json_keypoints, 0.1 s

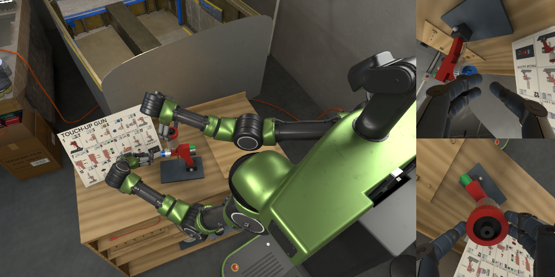R 604 224 1201, 0 0 -100, -52 85 0, 52, tips 0 -34 145, 12 35 146, -12 36 147. L 633 345 1075, 27 -80 -54, 86 45 -25, 11, tips 0 15 146, 12 -13 146, -12 -13 147. Base. Camera -84 457 2066, 52 -32 -79, -53 -85 -1
{"right": {"points": [603.6, 224.3, 1321.4, 622.7, 193.5, 1201.3, 584.7, 255.3, 1201.4], "thumb": [0.0, -34.1, 145.1], "index": [11.5, 35.0, 146.4], "middle": [-11.5, 36.0, 146.8]}, "left": {"points": [601.3, 440.5, 1139.7, 646.6, 351.8, 1070.9, 620.2, 337.8, 1078.6], "thumb": [0.0, 14.6, 145.6], "index": [11.5, -13.3, 146.4], "middle": [-11.5, -13.4, 146.8]}, "base": [0.0, 0.0, 0.000]}

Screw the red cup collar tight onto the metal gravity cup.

{"right": {"points": [603.7, 223.7, 1321.3, 628.7, 197.9, 1201.3, 580.1, 250.7, 1201.3], "thumb": [0.0, -35.1, 145.1], "index": [11.5, 36.0, 146.4], "middle": [-11.5, 37.0, 146.8]}, "left": {"points": [601.1, 440.1, 1140.1, 646.5, 351.5, 1071.2, 619.8, 337.3, 1079.0], "thumb": [0.0, 14.6, 145.5], "index": [11.5, -13.9, 146.4], "middle": [-11.5, -13.3, 146.9]}}
